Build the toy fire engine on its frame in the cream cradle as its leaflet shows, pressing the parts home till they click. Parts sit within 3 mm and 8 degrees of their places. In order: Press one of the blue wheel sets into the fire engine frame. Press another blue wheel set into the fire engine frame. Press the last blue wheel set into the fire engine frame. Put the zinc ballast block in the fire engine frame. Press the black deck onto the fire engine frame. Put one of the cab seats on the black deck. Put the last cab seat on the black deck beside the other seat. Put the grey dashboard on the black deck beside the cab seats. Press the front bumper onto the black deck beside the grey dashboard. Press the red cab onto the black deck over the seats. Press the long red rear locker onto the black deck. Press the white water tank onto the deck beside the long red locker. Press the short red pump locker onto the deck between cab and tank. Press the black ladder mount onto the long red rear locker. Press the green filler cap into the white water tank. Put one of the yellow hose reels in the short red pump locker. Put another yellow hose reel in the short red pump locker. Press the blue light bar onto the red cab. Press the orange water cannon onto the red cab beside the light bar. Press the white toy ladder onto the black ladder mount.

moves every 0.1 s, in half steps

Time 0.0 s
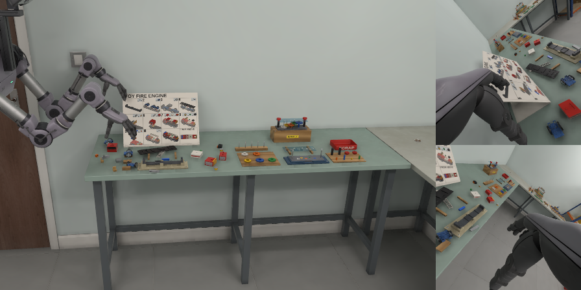C523 R398674681500600500599500512096t515488623i526605624m505606625r484606622l460602603e313676683 L364670807500600500401500488096t515512623i526395624m505394625r484394622l460398603e291683787

hold
R500496500 L500496500
R500488500e500488500 L500488500e500488500
R500474500e500474500 L500474500e498474501
R500464500e500462500 L500464500e498462501
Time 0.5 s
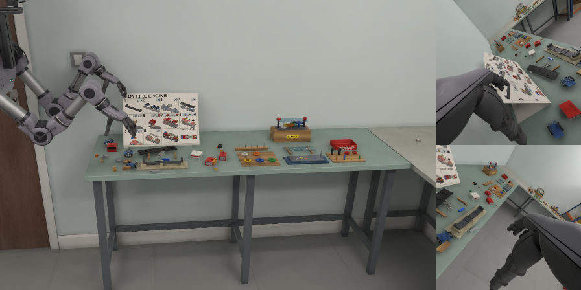C523 R398670681500600500599500512096t515488623i526605624m505606625r484606622l460602603e313673683 L364666807501600500401501488096t515512623i526395624m505394625r484394622l460398603e291680787

R500454500e502456499 L500454500e502456501
R500448500e504454501 L500448500e506452500
R500450500e504454501 L500450500e506454500
R500456500e502456501 L500456500e502458499
R500460500e500458500 L500460500e500458500
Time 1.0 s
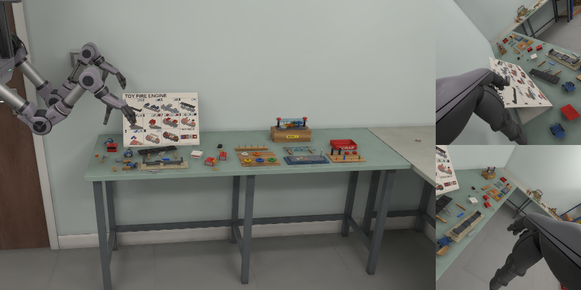C523 R398657681500600500599500512096t515488623i526605624m505606625r484606622l460602603e314661683 L364653807500600500401500488096t515512623i526395624m505394625r484394622l460398603e293668788

R500462500e500460500 L500460500e498460501
R500460500e500460500 L500460500e500458500
R500456500e500458500 L500456500e500458500
R500458500e500458500 L500458500e500458500
R500458500e500458500 L500460500e500458500
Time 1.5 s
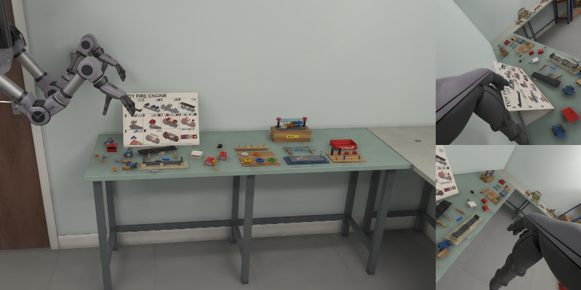C523 R398646681500600500599500512096t515488623i526605624m505606625r484606622l460602603e314650683 L364642807500600500401500488096t515512623i526395624m505394625r484394622l460398603e292657788

R500460500e500458500 L500460500e498458501
R500462500e498460501 L500462500e498460501
R500460500e500458500 L500460500e500458500
R500460500e500458500 L500460500e500458500
R500462500e498460499 L500462500e498460499
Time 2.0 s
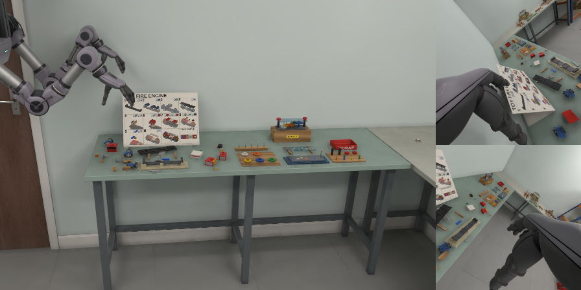C523 R398635681500600500599500512096t515488623i526605624m505606625r484606622l460602603e314639683 L364631807500600500401500488096t515512623i526395624m505394625r484394622l460398603e292646788

R500470500e494464500 L500470500e491464498
R500484500e496478499 L500484500e493478498
hold
hold
hold
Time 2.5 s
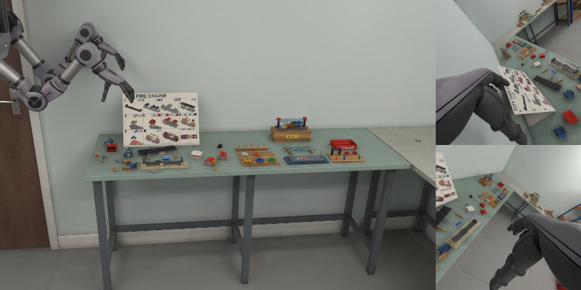C523 R398633681500600500599500512096t515488623i526605624m505606625r484606622l460602603e313634683 L364629807500600500401500488096t515512623i526395624m505394625r484394622l460398603e291641787

hold
hold
B501499501
B503495503
B508489507
B513482511
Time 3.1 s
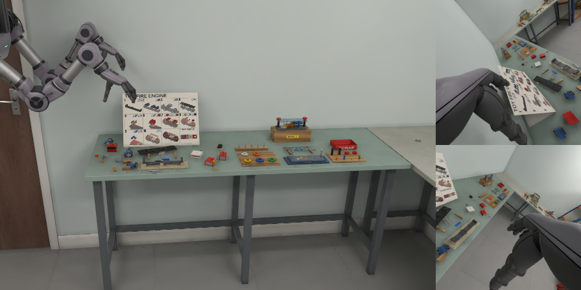C523 R400633681500600500599500513096t515488623i526605624m505606625r484606622l460602603e315634682 L364629806500600500401500487096t515512623i526395624m505394625r484394622l460398603e292641786

B517476514
B521471517
B525466521
B529461525
B532456528
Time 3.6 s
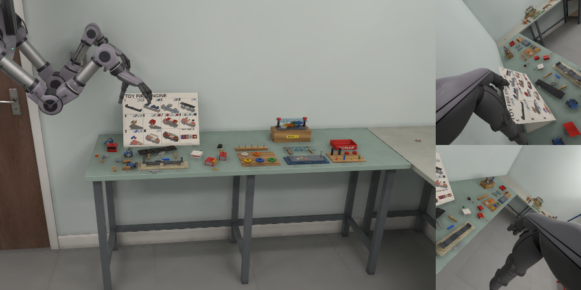C523 R419633677500600500598500521096t515488623i526605624m505606625r484606622l460602603e332634672 L374628799501600500402501479096t515512623i526395624m505394625r484394622l460398603e302641775

B535453530
B538449532
B540446534
B541445534
B543442536
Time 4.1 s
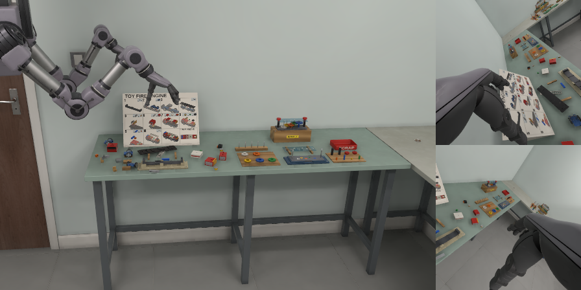C523 R445633674500600500595500532096t515488623i526605624m505606625r484606622l460602603e361634659 L386629791500600500405500469096t515512623i526395624m505394625r484394622l460398603e319641757

B543442536
B544441537
B545441538
B544443537
B542444535
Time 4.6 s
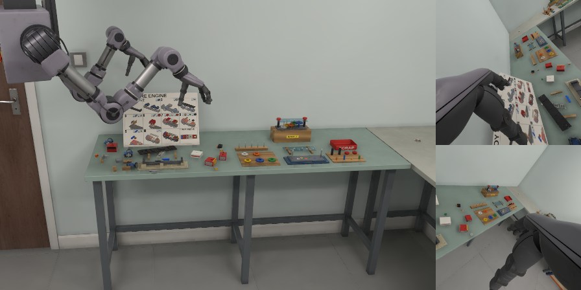C523 R481632676500600500589500546096t515488623i526605624m505606625r484606622l460602603e397634649 L406628782501600500411501455096t515512623i526395624m505394625r484394622l460398603e342641740

B539447533
B537450531
B535453529
B532457527
B528461525
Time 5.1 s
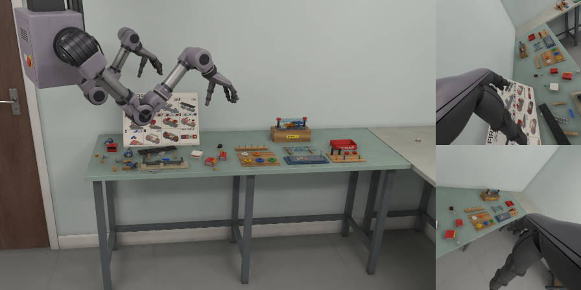C523 R505632679500600500584500554096t515488623i526605624m505606625r484606622l460602603e427634644 L419628777501600500416501446096t515512623i526395624m505394625r484394622l460398603e362641728

B524466521
B521471518
B517478514
B512483511
B507489507
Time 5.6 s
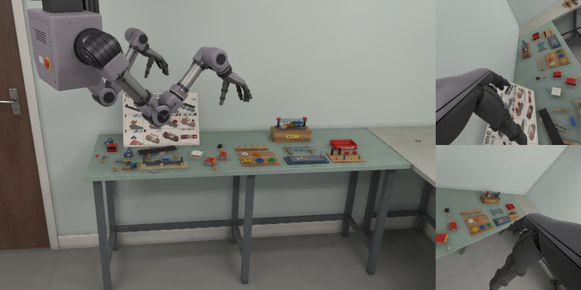C523 R520632683500600500580500560096t515488623i526605624m505606625r484606622l460602603e444634643 L428628776500600500419501441096t515512623i526395624m505394625r484394622l460398603e374641723

B503495503
hold
hold
hold
hold
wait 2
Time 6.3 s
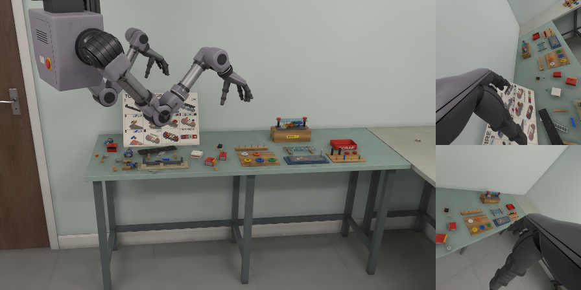C523 R521632683500600500580500560096t515488623i526605624m505606625r484606622l460602603e445634643 L428628775500600500420500440096t515512623i526395624m505394625r484394622l460398603e375641722

Lr501507501l500501500
Lr503533498l504518506
Lr505561474l510548499
Lr504555453l512562474
Lr502531450l508544454
